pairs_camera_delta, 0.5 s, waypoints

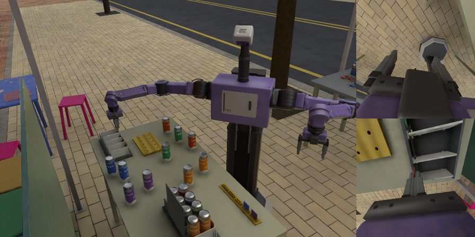R -405 52 1888, 6 87 49, -89 27 -36, 3. L 615 161 1320, 6 87 49, -92 -15 37, 94. Base. Camera 1057, -6 -87 -49

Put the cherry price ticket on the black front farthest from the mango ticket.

R: position x=+0 y=+5 z=+3 rotation rx=+0.0 ry=+0.2 rz=+0.2 grip=-3 | L: position x=+0 y=+0 z=+0 | base forward=+0 left=+0 turn_left=+0.0
